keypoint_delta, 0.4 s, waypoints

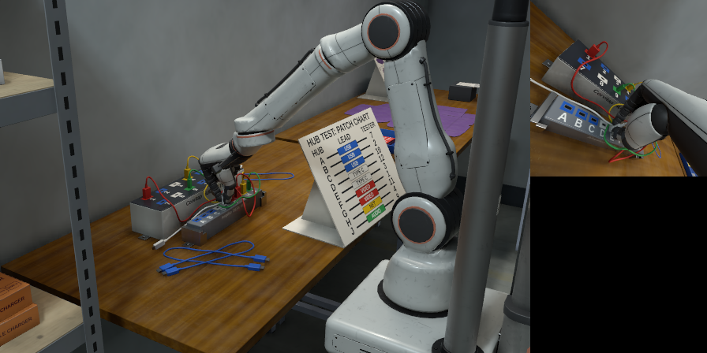R -110 607 1438, 8 96 29, -70 -15 70, 0, tips 16 55 175, 23 77 178, 10 64 89, -14 61 80, -31 60 72. Base. Camera 1560, 0 36 93, 100 -1 0

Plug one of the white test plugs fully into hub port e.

R501501500503500498503501498t507525491i504473489m500500500r500500500l500500500 B500500500
